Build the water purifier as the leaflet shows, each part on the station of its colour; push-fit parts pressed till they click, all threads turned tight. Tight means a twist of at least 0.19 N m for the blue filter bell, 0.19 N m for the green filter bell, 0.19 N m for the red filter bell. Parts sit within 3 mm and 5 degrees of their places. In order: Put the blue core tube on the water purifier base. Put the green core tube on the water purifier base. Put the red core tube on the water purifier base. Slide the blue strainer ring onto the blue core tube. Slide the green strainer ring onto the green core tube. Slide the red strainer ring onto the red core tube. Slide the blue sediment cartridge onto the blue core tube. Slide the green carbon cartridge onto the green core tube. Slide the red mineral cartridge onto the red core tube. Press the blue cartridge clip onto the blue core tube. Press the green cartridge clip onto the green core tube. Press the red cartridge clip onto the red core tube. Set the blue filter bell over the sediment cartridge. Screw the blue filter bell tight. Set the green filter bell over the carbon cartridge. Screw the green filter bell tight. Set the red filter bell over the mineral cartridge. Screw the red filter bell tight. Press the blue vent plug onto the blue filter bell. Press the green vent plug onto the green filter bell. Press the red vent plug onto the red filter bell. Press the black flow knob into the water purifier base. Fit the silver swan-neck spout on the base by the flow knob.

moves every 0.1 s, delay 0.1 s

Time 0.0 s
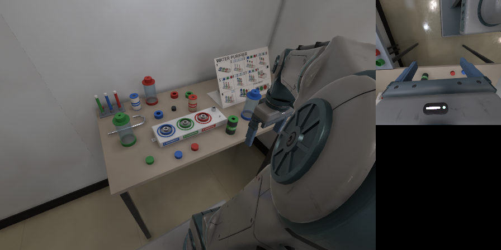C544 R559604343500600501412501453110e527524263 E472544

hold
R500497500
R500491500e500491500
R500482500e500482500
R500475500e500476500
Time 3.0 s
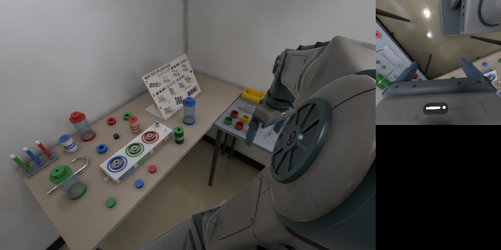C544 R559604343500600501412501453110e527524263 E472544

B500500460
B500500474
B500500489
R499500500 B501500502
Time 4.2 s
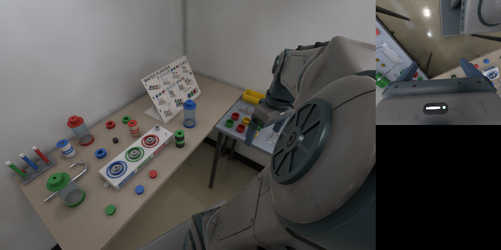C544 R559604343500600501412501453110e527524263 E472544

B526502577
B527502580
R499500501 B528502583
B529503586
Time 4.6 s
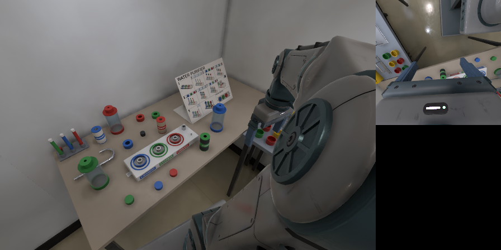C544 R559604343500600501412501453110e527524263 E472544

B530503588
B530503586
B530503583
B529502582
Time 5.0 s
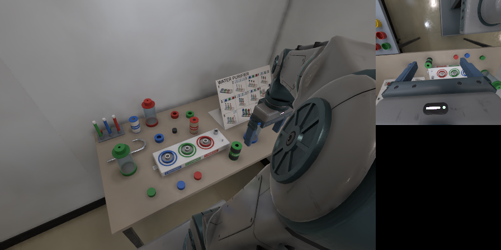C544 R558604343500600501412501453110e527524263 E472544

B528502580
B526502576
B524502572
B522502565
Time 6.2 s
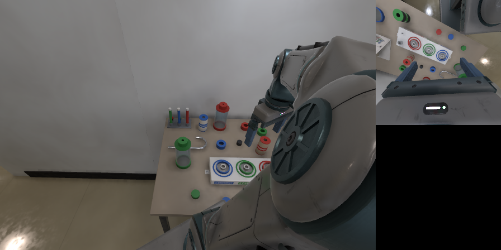C544 R559604343500600501412501453110e527524263 E472544

B500500500
E488502
E462508
E432514
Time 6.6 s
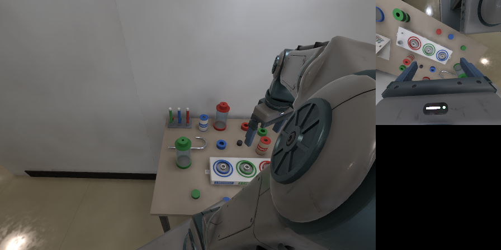C544 R558604343500600501412501453110e527524263 E471544

E413518
E416517
E440512
hold
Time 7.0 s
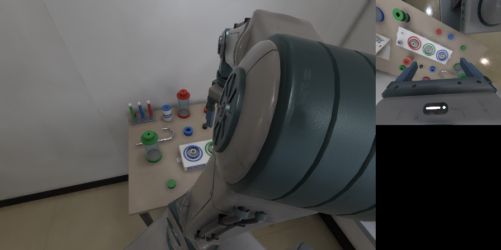C548 R522603356500600501430501429110e516523270 E454548

hold
hold
hold
hold
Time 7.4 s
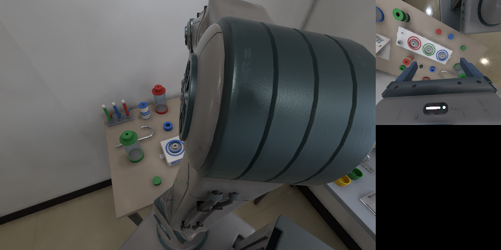C549 R508603358500600501438501421110e511522272 E448549

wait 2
R499499502
R496498506500500499500
R492496512501500497500
R487494520502499496500
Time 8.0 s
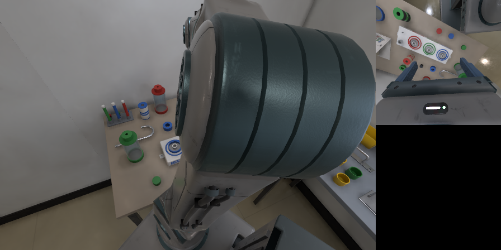C549 R507602360501600501438501421110e510522273 E448549

R481493527502499495500
R474494533502499495500
R467496538503498495500
R460499541503497495500
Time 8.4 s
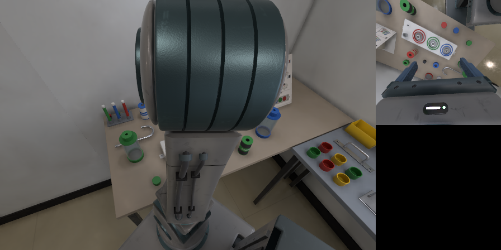C549 R498599371508600504440508420110e503521282 E448549

R453503543503496495500
R446509545502496496500e464508543
R441516544501496498500e467512546
R439523541501496500500e469516547
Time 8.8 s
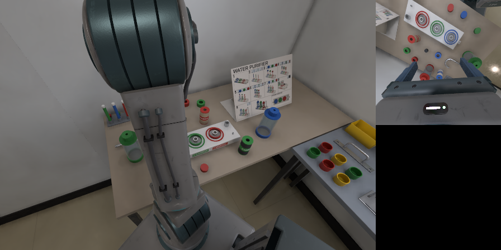C549 R478601389514599507445514418110e488522298 E448549

R435528537500495501500e468519545
R435532532499495502500e470522544
R438535527498495504500e473524542
R442537522498497505500e477525538
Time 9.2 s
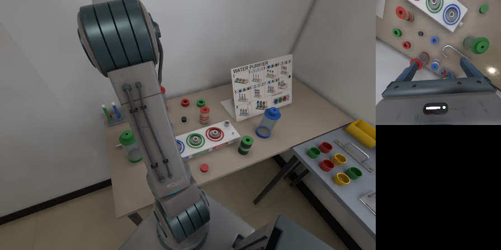C549 R452613403512599507450512414110e475530317 E448549

R447535517498498505500e481525534
R453532512497498505500e484524530
R461528509497498506500e488522525
R469523506497499505500e491518519
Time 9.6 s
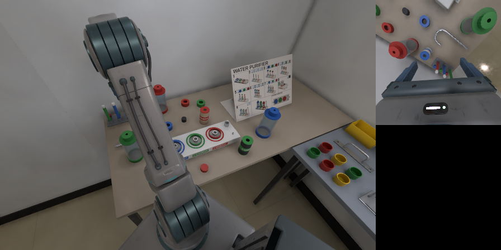C549 R431628410505600502453504412110e467541332 E448549

R478517504498500504500e494513514
R486510501e497508508
R494505500e499503503
hold
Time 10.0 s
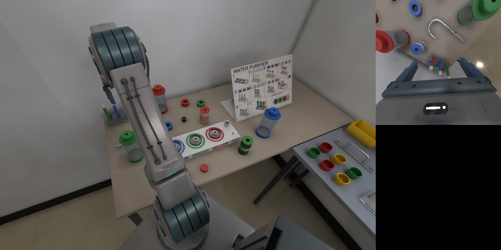C549 R423634411500600500453500412110e464547338 E448549

hold
R500500500
R500500500500500500460
R496499503500500500460
R491498506500500500460
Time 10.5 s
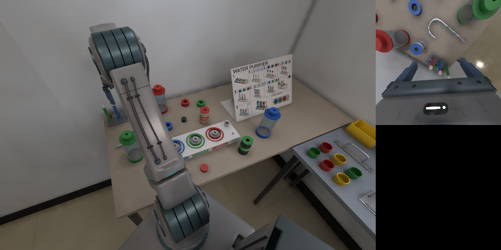C549 R422634411500600500453500412089e463547339 E448549

R484504510500499500460
R478514513500499500468
R471523517
R467528520
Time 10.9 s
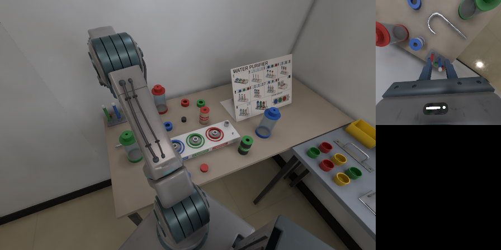C549 R417636415500600500453500411032e460552343 E448549

R468528520
R472525518
R480521512
R489518507
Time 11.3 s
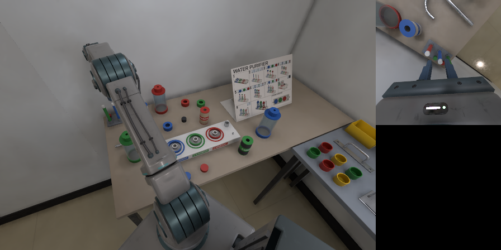C549 R403648423500600500453500412032e450572352 E448549

R495512503
hold
R500501500500500501500
hold
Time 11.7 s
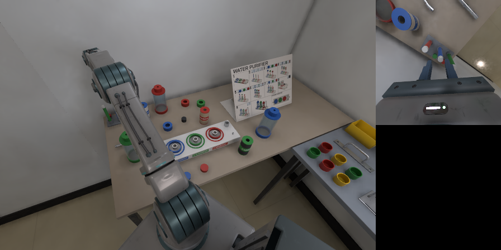C549 R401652425500600500453500412032e449574353 E448549

hold
hold
R499506497
R498512495
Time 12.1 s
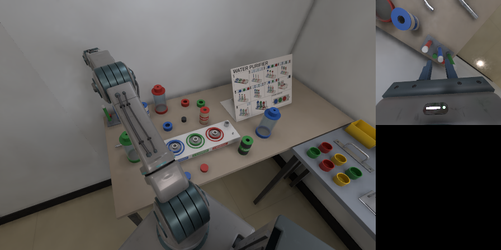C549 R401652425499600500453500412032e449574353 E448549

R498520496
R499523498
R500523500
R500517500
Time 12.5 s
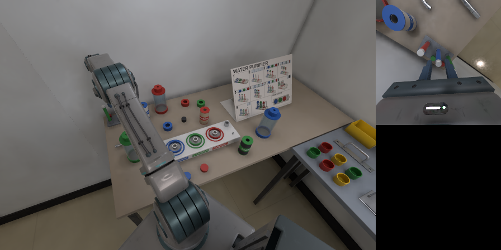C549 R401659423500600500453500412032e448576354 E448549

R500509500
hold
R500500500
R500500500500500500468
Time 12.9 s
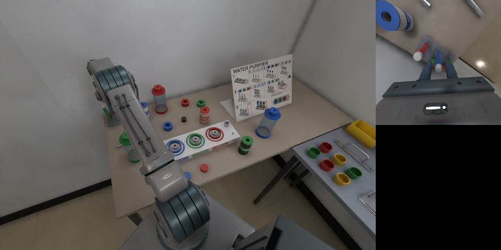C549 R400664423499600500453500412032e448577354 E448549

hold
hold
hold
R500498500
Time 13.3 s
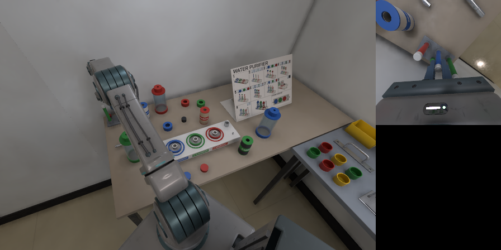C549 R400664423499600500453500412015e448578354 E448549

R500487500
R501474499
R505471496500501500500
R511477493500502500500
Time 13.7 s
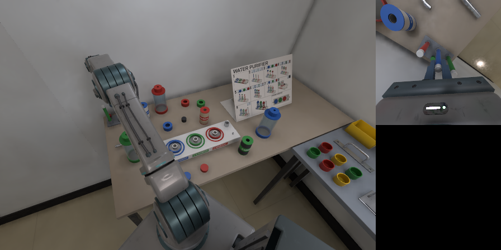C549 R401657423499600500453500412015e448575353 E448549

R521487487500504500500
R531492481500507500500
R541493475500509500500
R546493472500510500500
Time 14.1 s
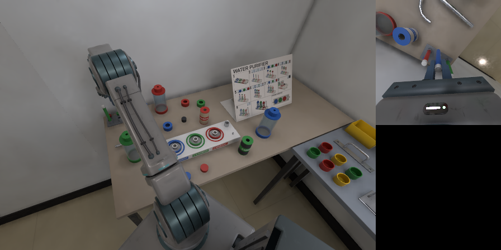C549 R412652416499600500446500416015e456559346 E448549

R548493471499511499500
R548493470499512499500
R548493471499513499500
R548493470500513500500
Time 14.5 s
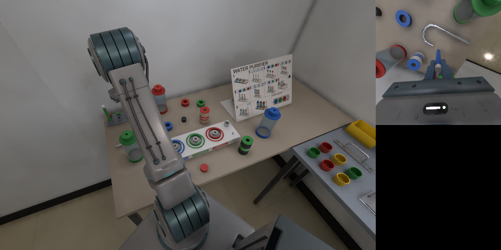C549 R430649405500600500434500425015e463547339 E448549

R547494470500513500500
R548494471500513500500
R547493471499512500500
R547493471499512500500
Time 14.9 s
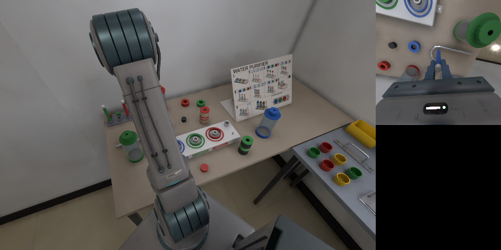C549 R451646392499600500420500440015e475534325 E448549

R547493470499512499500
R547493470500512499500
R547494471500511499500
R544496473500510500500
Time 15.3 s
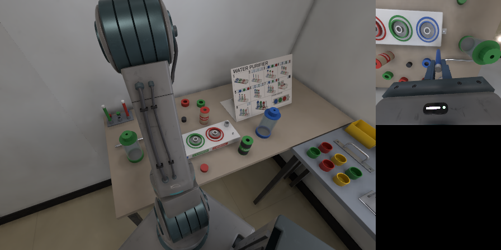C549 R468644381500600500412500452015e482529317 E448549

R537502477499508500500
R528508483499506500500
R516515489
R508516495
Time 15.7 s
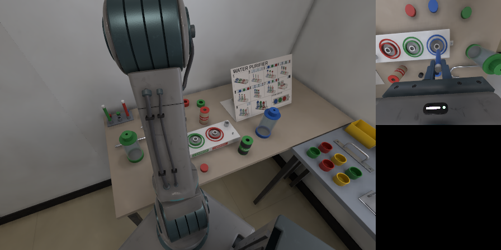C549 R482646373499600500408499462015e487525310 E448549

R503511498
hold
R500501500500501500500
hold
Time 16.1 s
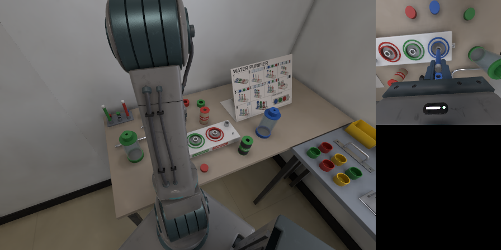C549 R484649372500600500407500462015e487526312 E448549

hold
hold
hold
R500502499501500500500
R499504498
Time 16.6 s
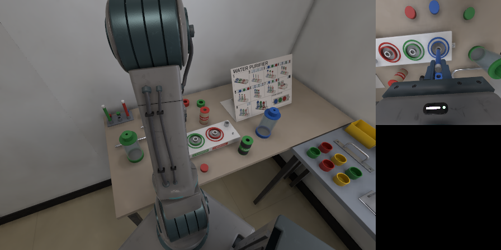C549 R484650372500600500407500463015e487526312 E448549

R499505498
R500504499
R500504500
R500505500
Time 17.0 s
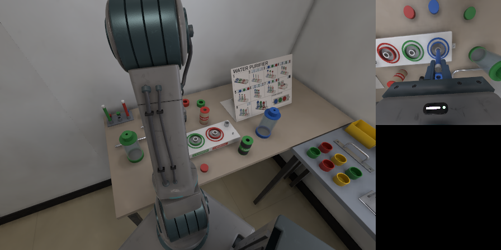C549 R483652371500600500407500463015e487526313 E448549

R500507500
R500509500
R500510500
R500510500
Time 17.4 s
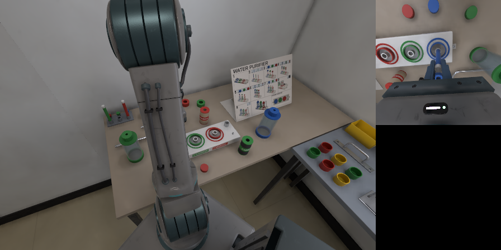C549 R483655371500600500407500463015e486528316 E448549

R500512500
R500515500
R500516500
hold
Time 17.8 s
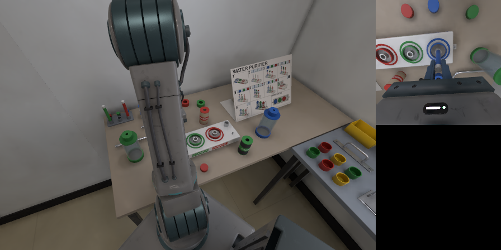C549 R483656372500600501407500463015e486528318 E448549

hold
R500507500
R500499500
R500498500
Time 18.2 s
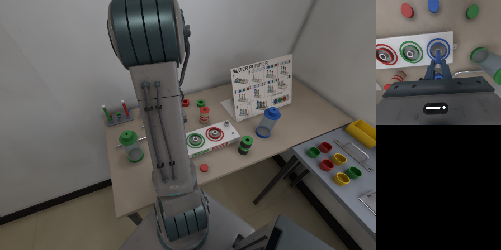C549 R483656371500600501407500463015e486528317 E448549

R500497500
hold
hold
R500497500499500499515
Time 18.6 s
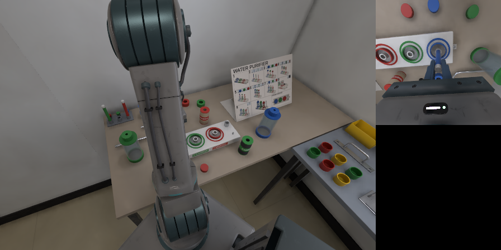C549 R483656371500600501407500463015e486528316 E448549

hold
hold
hold
R500493500
R500478500
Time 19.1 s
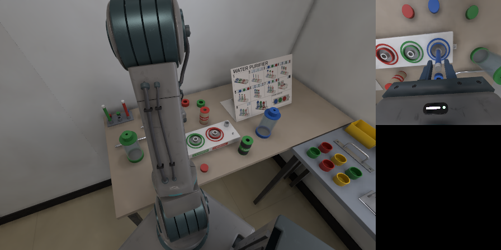C549 R483655371500600500407500463030e486528316 E448549

R498469500
R496471501
R488481506500500500503
R476492513
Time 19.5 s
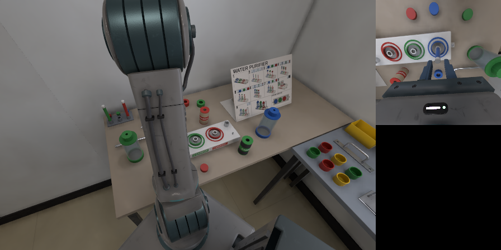C549 R483645372500600500407501463030e488525309 E448549

R464499518
R455503523
R449504526
R446504527
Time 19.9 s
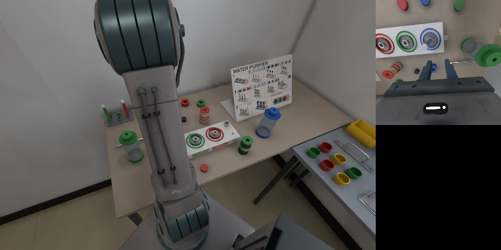C549 R470643378500600500407501463033e483527313 E448549

R446504527
R446504526
R447504526
R447504527
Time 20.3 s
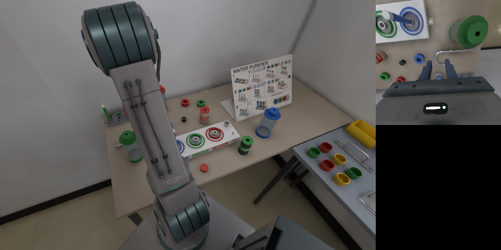C549 R448645389500600500407500463033e472533323 E448549

R447504527
R446505527
R446505527
R446504527
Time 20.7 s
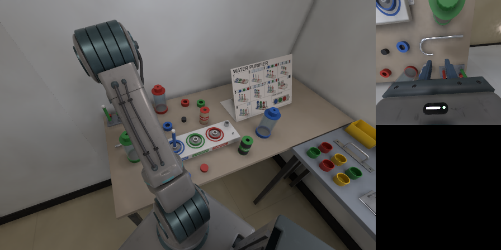C549 R426646400500600500407500463033e460544332 E448549

R447504527
R447504526
R450504525
R455503523
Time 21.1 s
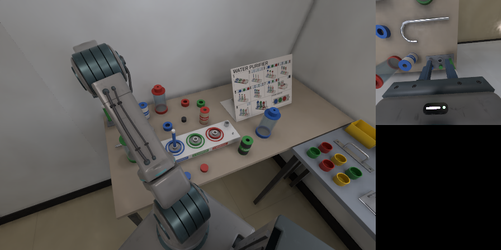C549 R404648411500600499407500463033e448559341 E448549

R466505518
R478510511
R488510506
hold
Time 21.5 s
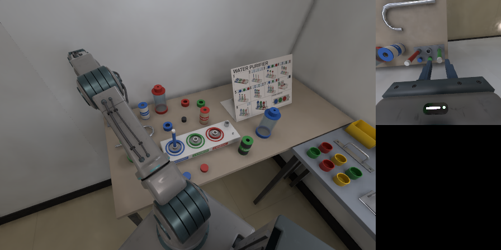C549 R390651418500600499407500463033e441576348 E448549

hold
hold
R500500500
hold
